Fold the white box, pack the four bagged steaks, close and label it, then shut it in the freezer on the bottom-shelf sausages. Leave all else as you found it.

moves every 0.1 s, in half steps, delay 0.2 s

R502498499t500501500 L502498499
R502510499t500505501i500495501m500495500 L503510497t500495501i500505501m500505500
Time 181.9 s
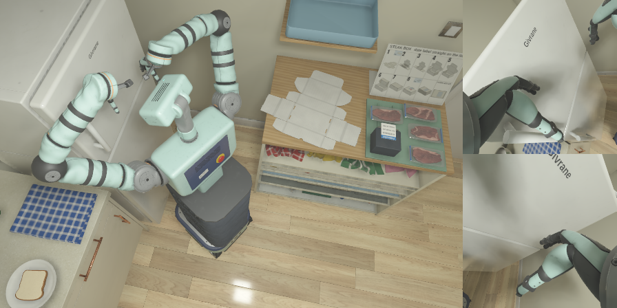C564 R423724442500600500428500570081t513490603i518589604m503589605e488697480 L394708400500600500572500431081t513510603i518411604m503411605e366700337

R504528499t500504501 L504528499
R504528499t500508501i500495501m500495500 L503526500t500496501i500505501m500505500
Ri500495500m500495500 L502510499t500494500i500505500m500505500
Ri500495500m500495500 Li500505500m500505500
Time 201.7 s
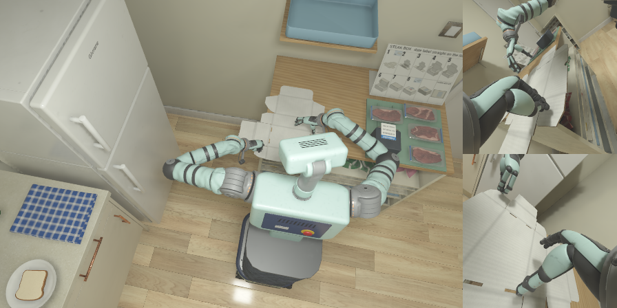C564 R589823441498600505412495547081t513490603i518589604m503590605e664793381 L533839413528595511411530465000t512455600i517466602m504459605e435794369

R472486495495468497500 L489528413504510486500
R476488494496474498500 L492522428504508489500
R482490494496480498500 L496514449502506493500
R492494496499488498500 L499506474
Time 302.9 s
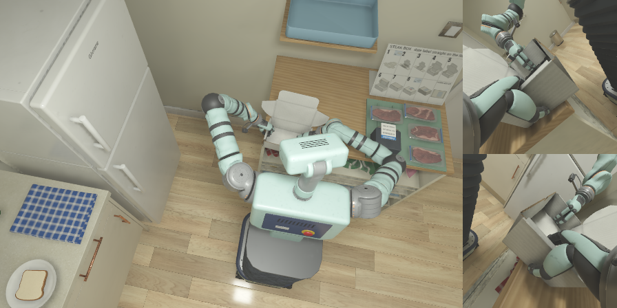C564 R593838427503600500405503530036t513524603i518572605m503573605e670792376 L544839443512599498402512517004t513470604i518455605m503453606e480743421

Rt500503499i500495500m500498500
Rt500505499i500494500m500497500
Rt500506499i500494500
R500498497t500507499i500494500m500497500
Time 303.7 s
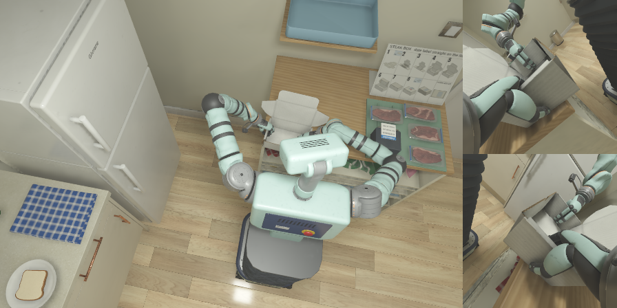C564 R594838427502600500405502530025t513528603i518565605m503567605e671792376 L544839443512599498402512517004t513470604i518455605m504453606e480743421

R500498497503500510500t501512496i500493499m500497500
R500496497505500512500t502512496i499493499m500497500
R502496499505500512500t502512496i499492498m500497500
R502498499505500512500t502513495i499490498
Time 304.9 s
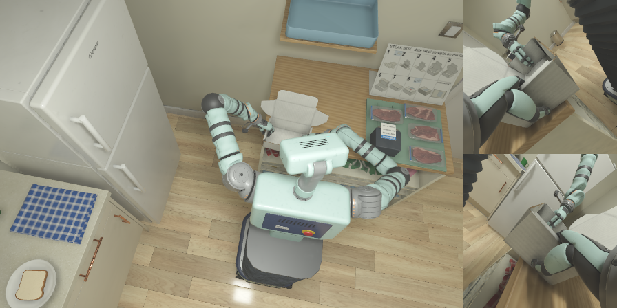C564 R595838427478597507407477530011t513534602i518557604m503559604e675800365 L544839443512599498402512517004t514470604i518455605m504453606e480743421

Rt504522489i499486496
R499496498t504523488
hold
Rt504525486i500486495m500496498
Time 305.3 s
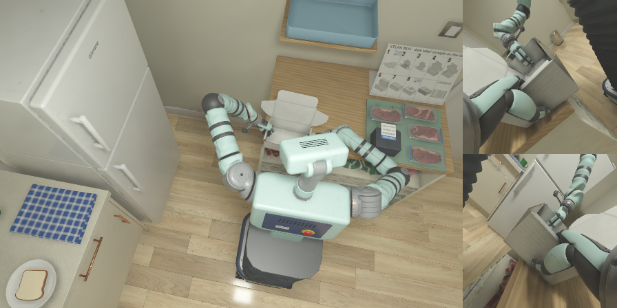C564 R595838427478597507407477530009t513535603i517556604m503557604e675799365 L544839443512599498402512517004t514470604i518455605m504453606e480743421

hold
Rt505526485i500485494
R496494498499498498500
R496494498499498493500t505527484m500496499 Lt507476490m501514492
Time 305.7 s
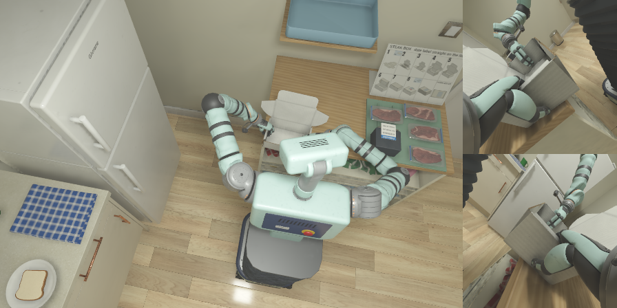C564 R595838427479597507407478530007t513535602i518554604m503556603e675799365 L544839443512599498402512517004t514470604i518455605m504453606e480743421

R494496500497500487500t505528483i499486495
R493496501494500484500t505528483i499485495m500495499
R491498502494500481500 Lt508475488m504514491
R491498502493500480500t505527484i500483494m501494498
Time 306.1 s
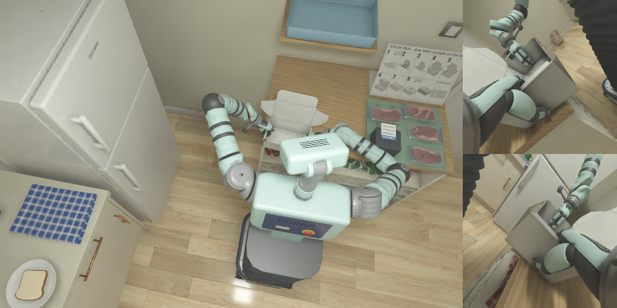C564 R595838426489599504405488530004t513538602i517554604m503555603e674795369 L544839443512599498402512517004t513471604i518456605m500454605e480743421

R493498501494500487500
R494498500496500493500 Lt507475489m501512494
Rt505529482i499485494
hold
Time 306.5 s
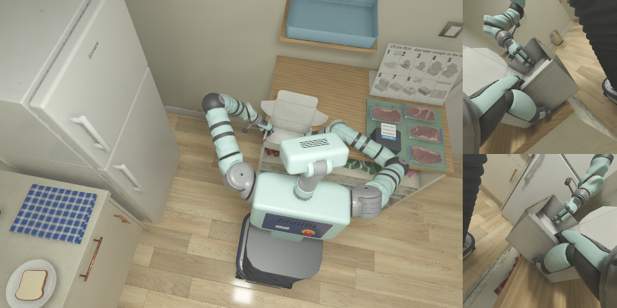C564 R595838427499600500405499531004t513537603i518553604m504554603e672792374 L544839443512599498402512517004t514471604i518456605m506454605e480743421

Lm496510495
R494498500 L497508497499500498500
hold
Lt508475489m499512494
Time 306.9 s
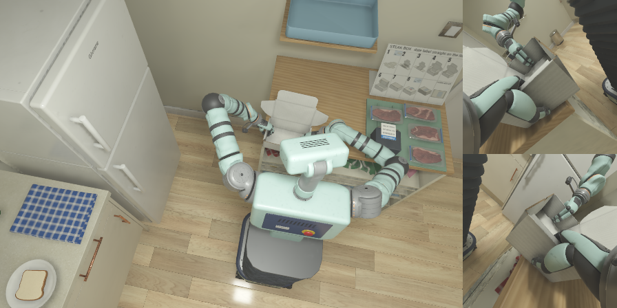C564 R595838427500600500405500530004t513537603i517553604m504554603e672792374 L544839443512599498402512517004t513471604i518456605m505454605e480743421

hold
L497504500
R497498500500498500500 L498502501m503513493
R500500506500496500500
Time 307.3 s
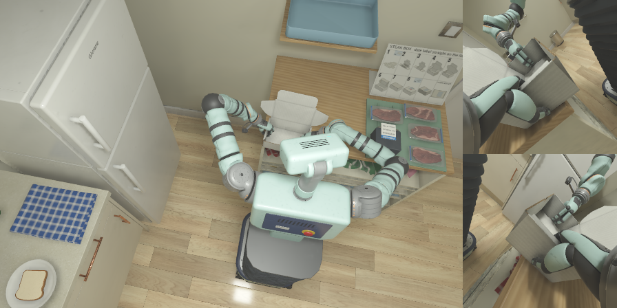C564 R595838427500600500405500530004t513537603i517553604m504554603e672792374 L544839443512599498402512517004t513471604i518456605m501454605e480743421

R502500512501492502500 L500500500
R503500516501490502500
R503500519501490502500
R504498520500490503500t505528483m500493497 L503500500
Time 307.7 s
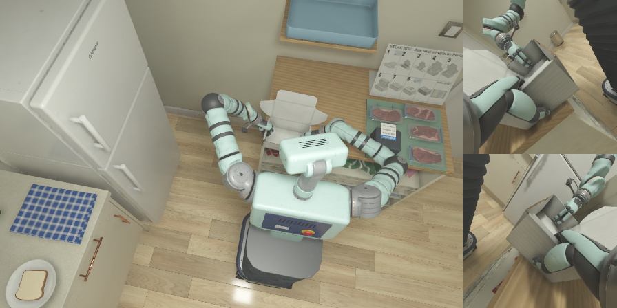C564 R595838429499600500403498525004t513538602i517553604m504554603e671792375 L544839443512599498402512517004t514472604i518456605m502455605e480743421

R504498517500490503500
R504500515501490504500
R503502510502494506500 L503502497
R503504503504498507500 L503504497t505474489
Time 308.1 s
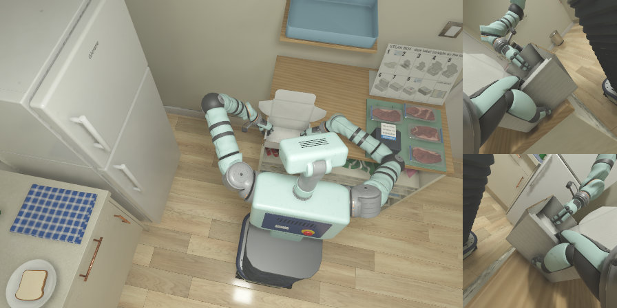C564 R596838434495600500402495517004t513538603i517553604m504554603e669793377 L544839443512599498402512517003t515472604i518456605m502456605e480743421

R502504499502500509500 L503506497
R502508499
R500512500500500503500
R500514500
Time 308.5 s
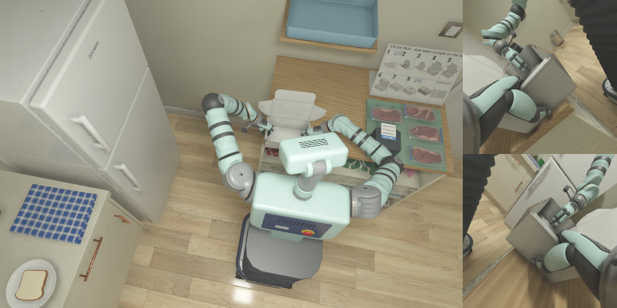C564 R596839434490600502402490516003t513538602i517554604m504555603e669795375 L544839443512599498402512517003t514472604i518456605m502456605e480743421

R499516498500500500500
hold
Ri500482493m500494499
hold
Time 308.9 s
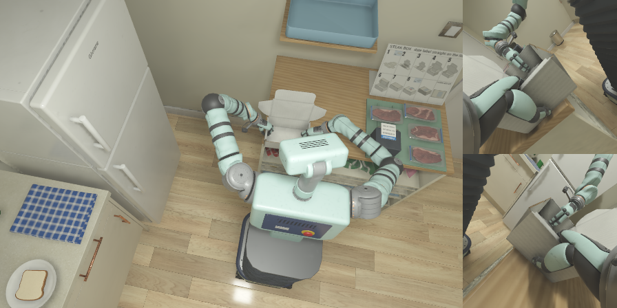C564 R597839434489599502402489516003t513539602i517554604m504555603e669796375 L544839443512599498402512517003t514472604i518457605m502456604e481743421

Lt504473489
Rt504525485i500483494m500494498
Rt503518490i500488496m500497499
Rt502512494i501492498m500499500
Rt501509497i501495499m500500501
Rt501506498i501496500m500501501
Rt501504498i500497499m500501500
Rt501504499i500498500m500501500
Rt501503499i500499499m500502500
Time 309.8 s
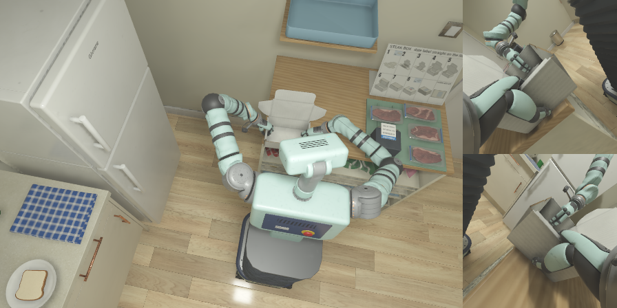C564 R596840434489599502402489516006t513537603i518555605m503556604e669796375 L544839443512599498402512517003t514472605i518457605m502456604e481743421

Rt500502500
Lt503473488i498516492m502511493
Ri499500500
Rt501503499
Lm499507496
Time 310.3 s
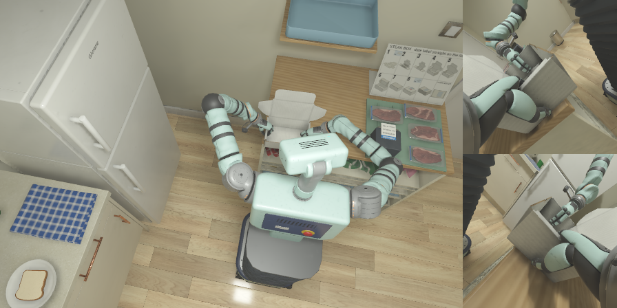C564 R596840434489599502402489516008t513536603i518555604m503558604e669796375 L544839443512599498402512516003t514472604i518456605m504456604e481743421

Rt501505498i500498500m500499500 Lm498505497
R500506500t502512495i500493499m500497500
R500504500t503520490i500488496m500494498 L502502499t503475489i498516492m499508496
R500500497 L502500499
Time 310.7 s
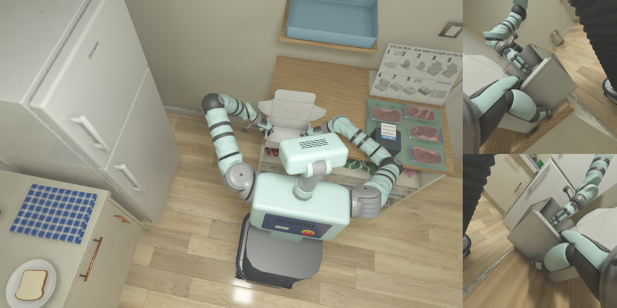C564 R596840434489599502402489516008t513536603i517555604m503558604e669796375 L544839443512599498402512516004t514472604i518456605m504455605e480743421

R500496497t503520490i500488496m500495498 L500498497
R499488498m500496499 L499490498t503476490i499515493m501510494
R500478497 L502480499
R511474491500502500500 L513474497500502500500
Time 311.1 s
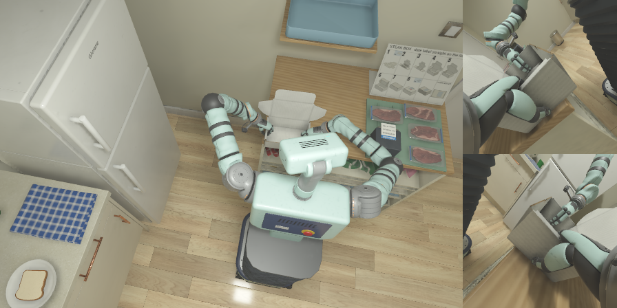C564 R597840434489599502402489516004t513538603i517554604m503555604e669796375 L543839443512599498402512516004t513471604i517456605m503455605e480742421

R521476488500506500500 L524476498500504500500
R524482488500506500500 L527482498500506500500t503476490m500509495
R522488489500504500500 L526488499502506499500
R513494494 L516494500
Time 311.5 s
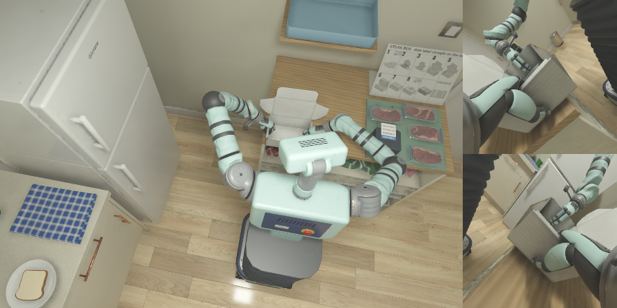C564 R600835433490599502402490519004t514538603i518554605m503555604e673792373 L547835443512599497402512519004t514472604i518456605m504455605e483739421

R503496497
hold
L497496497500500500500
hold
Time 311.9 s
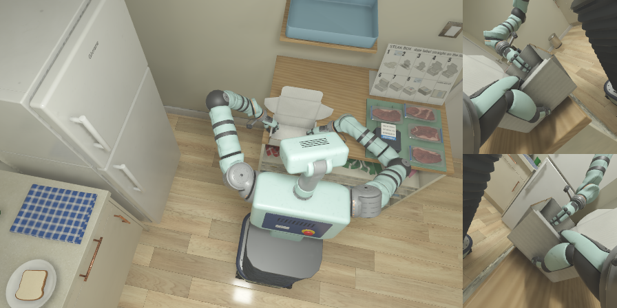C564 R602834432490599502403490520004t514538603i518554605m503555604e674792372 L550834444512599498403512521004t514472604i518456605m503455605e485739421

L500498497
hold
R499500498 L502498499
R499500498 L502498499
